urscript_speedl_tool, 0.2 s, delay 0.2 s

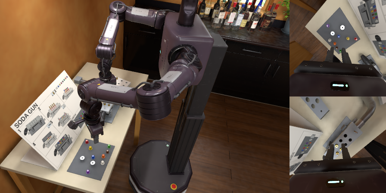R -154 827 940, 0 100 0, 85 0 53, 24. L -159 795 601, 0 100 0, -53 0 85, 25. Base. Camera 1812, 6 66 75, 100 -9 0

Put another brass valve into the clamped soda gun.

speedl(in_tool([0.195, 0.133, 0.003, 0.00, 0.00, 0.00]), a=5) # right
rq_move(200) # right
speedl(in_tool([0.000, 0.002, 0.000, 0.00, 0.00, 0.00]), a=5) # left
rq_move(197) # left
set_base([0.000, 0.000, 0.00])
